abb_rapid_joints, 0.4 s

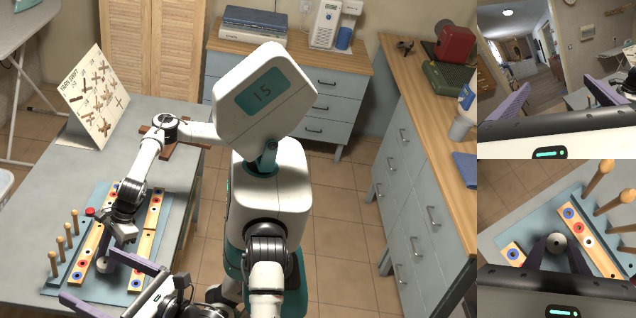R joints 89 7 -92 90 -105 73 43, 483 96 51, 26 23 -94, 67 -74 0, 46. L joints -6 57 64 123 -77 68 -15, 417 405 405, 90 -44 -7, -44 -89 -10, 128. Torso joints 349. Base. Camera 223 953 1151, -7 -79 -61, -99 -1 13
T_ROB_R: MoveAbsJ [88.8,7.0,-92.2,90.0,-104.9,72.6,43.4], vmax, fine, tool0;
T_ROB_R: g_MoveTo 46.0;
T_ROB_L: MoveAbsJ [-5.6,56.8,64.0,123.1,-77.1,68.5,-15.4], vmax, fine, tool0;
T_ROB_L: g_MoveTo 128.0;
Set_torso [349.4];
Set_base [0.0,0.0,0.0];

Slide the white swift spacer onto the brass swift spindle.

T_ROB_R: MoveAbsJ [92.3,21.7,-91.9,106.7,-105.0,76.7,55.7], vmax, fine, tool0;
T_ROB_R: g_MoveTo 36.0;
T_ROB_L: MoveAbsJ [-5.7,56.5,64.1,123.3,-77.2,68.5,-15.5], vmax, fine, tool0;
Set_torso [351.3];
